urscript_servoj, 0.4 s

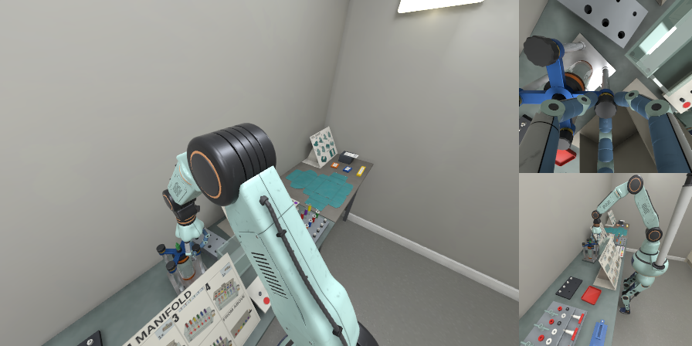R joints 0 26 104 0 45 167, 486 1 212, 0 0 -100, -98 -22 0, 26, tips 0 -20 147, 19 10 147, -19 11 147. Torso joints 309. Base. Camera 30 143 804, 57 -63 -53, -74 -67 0
servoj([-0.0013, 0.4486, 1.8105, -0.0002, 0.7891, 2.9221])
rq_move(208)
set_thumb([0.000, -0.020, 0.147])
set_index([0.019, 0.010, 0.147])
set_middle([-0.019, 0.011, 0.147])
set_torso([0.309])
set_base([0.000, 0.000, 0.0000])

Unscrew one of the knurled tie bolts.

servoj([0.0002, 0.4483, 1.8139, -0.0002, 0.7865, 2.9182])
rq_move(240)
set_thumb([0.000, -0.006, 0.140])
set_index([0.001, 0.000, 0.138])
set_middle([-0.002, 0.001, 0.138])
